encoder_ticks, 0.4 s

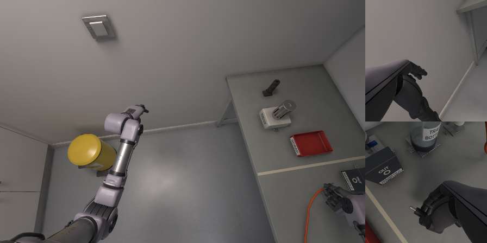R joints -18 56 99 46 -71 153, 378 -567 76, 57 28 -77, -56 -55 -62, 8, tips 14 35 124, 22 59 125, 5 57 125, -12 43 55, -28 40 51. L joints 2 5 98 4 -62 1, 494 297 44, 0 0 -100, -100 0 0, 96, tips 15 12 123, 26 -105 124, 5 -106 125, -16 -106 122, -40 -102 103. Torso joints 538. Base. Camera 217 14 827, 38 9 -92, 24 -97 0
1838,2684,3178,2574,1240,3784,8,14,35,124,22,59,125,5,57,125,-12,43,55,-28,40,51,2065,2100,3161,2095,1339,2056,96,15,12,123,26,-105,124,5,-106,125,-16,-106,122,-40,-102,103,538,0,0,2048

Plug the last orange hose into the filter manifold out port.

1937,2651,3040,2649,1247,3802,0,19,64,111,21,42,119,5,44,118,-12,42,56,-27,40,51,2065,2100,3161,2096,1339,2056,96,15,12,123,26,-105,124,5,-106,125,-16,-106,122,-40,-102,103,538,0,0,2048
